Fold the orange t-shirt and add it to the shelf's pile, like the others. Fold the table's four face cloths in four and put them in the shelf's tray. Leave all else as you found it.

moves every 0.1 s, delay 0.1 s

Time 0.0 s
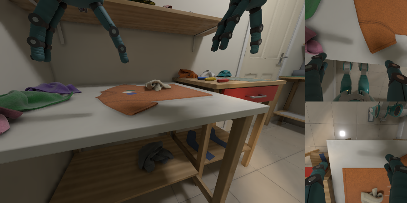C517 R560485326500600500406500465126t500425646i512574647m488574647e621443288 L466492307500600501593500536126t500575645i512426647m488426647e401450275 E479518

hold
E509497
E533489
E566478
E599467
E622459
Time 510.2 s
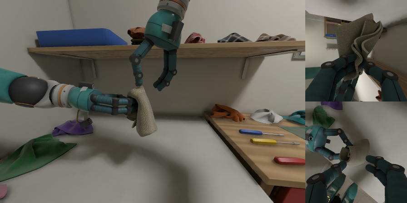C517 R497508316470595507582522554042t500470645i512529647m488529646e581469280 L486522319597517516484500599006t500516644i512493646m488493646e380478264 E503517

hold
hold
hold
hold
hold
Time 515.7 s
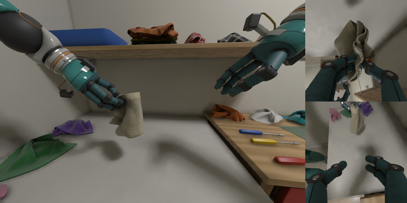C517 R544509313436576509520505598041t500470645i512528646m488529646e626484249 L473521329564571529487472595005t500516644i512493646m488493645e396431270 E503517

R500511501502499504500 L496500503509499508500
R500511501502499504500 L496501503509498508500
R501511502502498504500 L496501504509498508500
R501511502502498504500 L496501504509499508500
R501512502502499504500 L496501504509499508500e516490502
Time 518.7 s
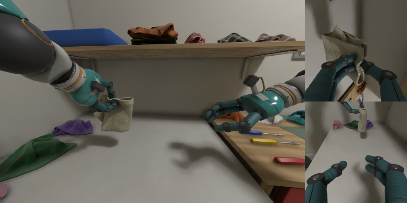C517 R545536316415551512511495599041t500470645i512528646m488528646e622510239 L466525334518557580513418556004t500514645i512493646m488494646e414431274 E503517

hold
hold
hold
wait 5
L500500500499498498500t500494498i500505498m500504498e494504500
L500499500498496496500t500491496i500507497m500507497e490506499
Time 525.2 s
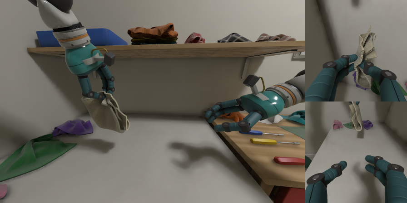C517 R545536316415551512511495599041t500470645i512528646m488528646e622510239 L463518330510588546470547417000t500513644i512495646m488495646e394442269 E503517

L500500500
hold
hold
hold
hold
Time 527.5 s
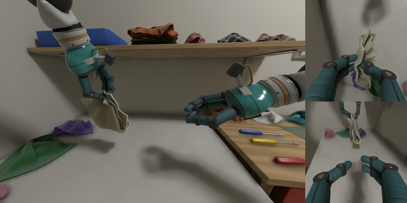C517 R523527310417545533530486594023t500480645i512519647m488520646e623511237 L463518330511588546472547416000t500513644i512495646m488495646e394442269 E503517

R479497498503505502500t500499500
R479498499503505502500
R479499499503505501500
R479498499503505501500
R479499500503506501500
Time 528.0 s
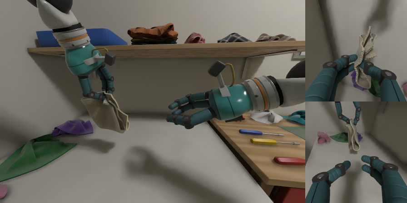C517 R511526310419540543540482590024t500479646i512520647m488520646e618515240 L463518330511588546472547416000t500513644i512495646m488495646e394442269 E503517

R480500500503506501500
R480500500502505501500
R480501501502504501500
R480502503
R480503504
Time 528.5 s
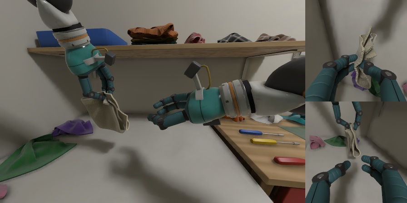C517 R500526310423537552547480586024t500479646i512520647m488520646e606527242 L463518330511588546472547416000t500513644i512495646m488495646e394442269 E503517

R481504506
R481505508
R482506510
R482508511
R483508511
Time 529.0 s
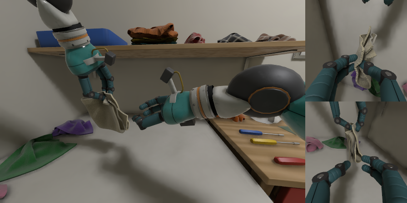C517 R490529315423537551547480586024t500479646i512520647m488520646e596530248 L463518330511588546472547416000t500513644i512495646m488495646e394442269 E503517

R485508511e486502509
R488507509e489501507
R491505506e492501505
R496502503e496500502
Re499500500
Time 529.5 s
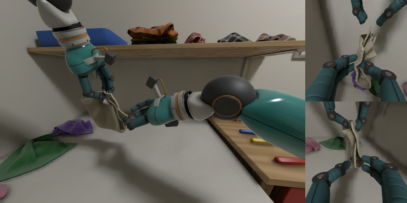C517 R483530323422537551547480586024t500479646i512520647m488520646e590529255 L462516334511588546472547416000t500513644i512495646m488495646e394440273 E503517

hold
hold
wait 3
R499500501
R497501503
R495502504
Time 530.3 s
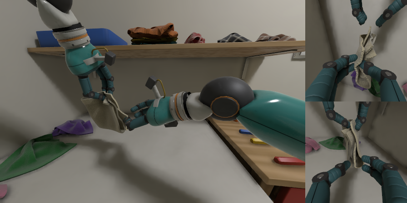C517 R483532320423537551547480586024t500479646i512520647m488520646e590531251 L463518330511588546472547416000t500513644i512495646m488495646e394442269 E503517

R494503504
R494503505501501500500
R494503505
R494503505
R494503505
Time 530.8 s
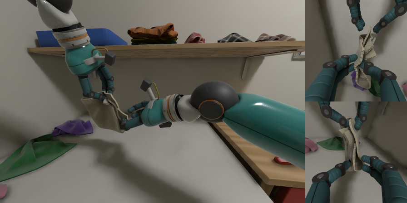C517 R480534322423536552548479585024t500479646i512520647m488520646e586532253 L463518330511588546472547416000t500513644i512495646m488495646e394442269 E503517

R495502504
R497501503
hold
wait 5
Rt500505500i500494500m500496501
hold
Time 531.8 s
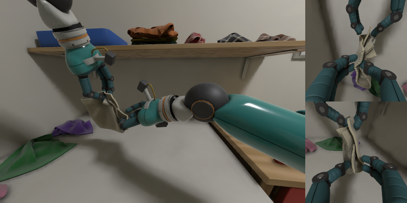C517 R479535324423536552548479585024t500479646i512520647m488520646e585531253 L463518330511588546472547416000t500513644i512495646m488495646e394442269 E503517

Rt500505500i500494499m500496500
Rt500505500i500494500m500494500
Rt500505500i500494500m500494500
Rt500505500i500495500
Rt500505500i500494500m500494500
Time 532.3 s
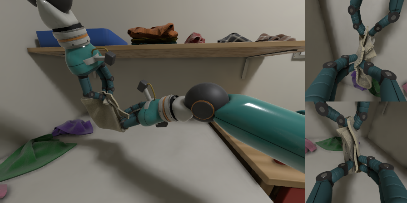C517 R479535324423536552548479585008t500487646i512511647m488513647e585531253 L463518330511588546472547416000t500513644i512495646m488495646e394442269 E503517

Rt500505500i500494500m500494500
Rt500505500i500494500m500494500
Rt500506499i500493499m500494499
Rt500507499m500493499
Rt500502499i500493498m500493499
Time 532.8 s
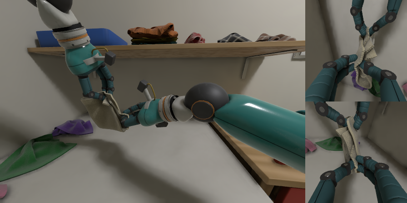C517 R479535324423536552548479585000t500490647i512507649m488506648e585531253 L463518330511588546472547416000t500513644i512495646m488495646e394442269 E503517

Rt500506497i500493497m500496498
Rt500511495i500489495m500492496
Rt500515493i500487494m500490495
Rt500516493
Ri500487494
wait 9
R500499500
R500497500
R499494500
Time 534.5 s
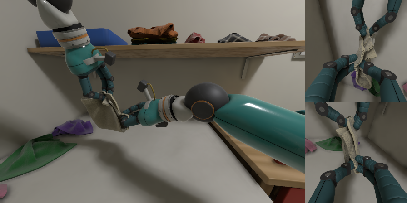C517 R479534324423536552548479585000t500491647i512506648m488505647e585531254 L463518330511588546472547416000t500513644i512495646m488495646e394442269 E503517

R499492500
R499491500499500499500
R499492500
R498491500499500498500
R497491500498501496500
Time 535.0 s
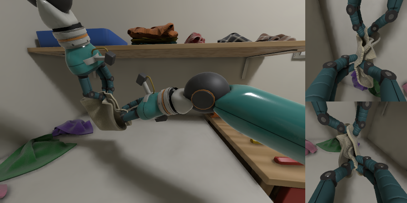C517 R478530324423538552548480585000t500491647i512506648m488505647e584529256 L463518330511588546472547416000t500513644i512495646m488495646e394442269 E503517

R496490500496502493500
R496490500495502491500
R496491501494502490500
R496492501494503490500
R497493500496502492500e491483516
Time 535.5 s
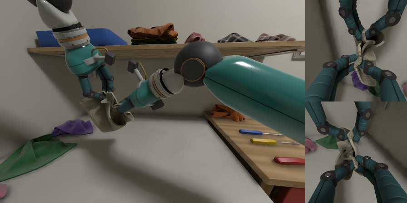C517 R476526324432553551548480586000t500491647i512506648m488505647e578522265 L463518330511588546472547416000t500513644i512495646m488495646e394442269 E503517

R497495500497501495500
R499498500498501497500
hold
hold
hold
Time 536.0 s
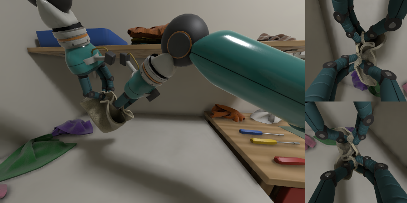C517 R475522328437560550548479586000t500491647i512506648m488505647e575516272 L462516334511588546472547416000t500513644i512495646m488495646e394440273 E503517

hold
R501503503500499500500 L500502503
R501506507500498501500 L500505506500499500500
R502510509500498501500 L500509509
R503512510500497500500 L501510510501499500500
R503513511501496500500 L501512510e506504506
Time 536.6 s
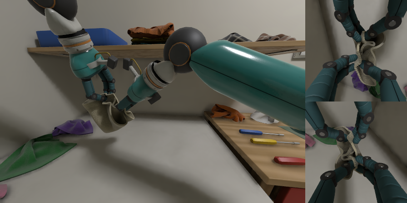C517 R475526331435559547545480587000t500491647i512506648m488505647e576517271 L462519337510588546473547416000t500513644i512495646m488495646e395442275 E503517

R503513511501496501500 L500512510501499499500
R503514510500496501500 L500512509501498499500
R502515509500496501500 L500513508
R502514508501497500500 L500513507501499500500
R502514507501497500500 L500513506
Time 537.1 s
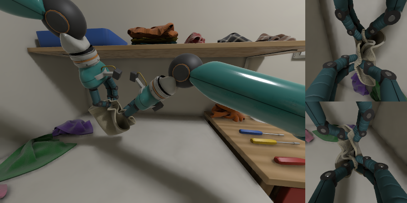C517 R476534337431558543539479590000t500491647i512506648m488505647e577517271 L462526342510587548475549416000t500512644i512495646m488495646e398446278 E503517

R502514505500496501500 L501513504501499499500
R502514504500496501500 L500514503501498499500
R502513503501496500500 L500513502
R502513501501496499500 L500513500501499500500
R501513500502495499500 L500514498502499500500
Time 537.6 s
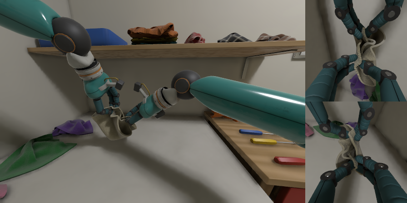C517 R477541338428557538532478592000t500491647i512506648m488505647e578518270 L462533344509586549477550416000t500512644i512495646m488495646e399451280 E503517

R501513499503494498500 L500515496503498499500
R501513497503494497500 L500514495503498499500e500507501
R501512496503494497500 L499514494503498499500e499507501
R500512496503494497500 L500515492504499499500
R500514495503494497500 L499516490503499500500
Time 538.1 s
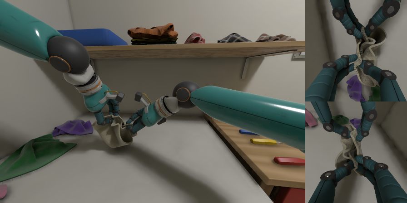C517 R478551333426559534520471594000t500491647i512506648m488505647e579521265 L463544337509583554480555419000t500512644i512495646m488495646e399458277 E503517

R500511494503494497500e503498500 L499513490503498499500
R501512493503494497500 L500514490503498499500
R500511493503494497500 L500514489504498499500
R499510494503494497500 L500514489
R499510494503494497500 L499513489503499500500
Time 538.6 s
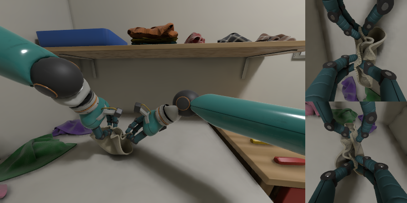C517 R478557329426561529508465593000t500491647i512506648m488505647e580521265 L463551331509580559484560422000t500512644i512495646m488495646e397465277 E503517

R499509493503495498500 L500512489503499500500
R500509493502496498500 L499512489502499499500
R500509493502496498500 L499511489502499499500
R500509492502496498500 L499511489502499500500
R500508491502496498500 L500511488502499500500e501510501
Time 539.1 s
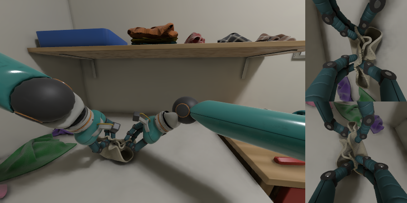C517 R478562325426562526498460592000t500491646i512506648m488505647e580522264 L462558325508577563486564424000t500512644i512495646m488495646e396472277 E503517

R500507491502496498500 L500511488502499500500e500510500
R499508491502496498500 L499510488502499500500e499511499
R499507491502496498500 L499510487502499499500e498511498
R500508490502496498500 L499511487502499499500
R500506490502496498500 L500509487502499500500
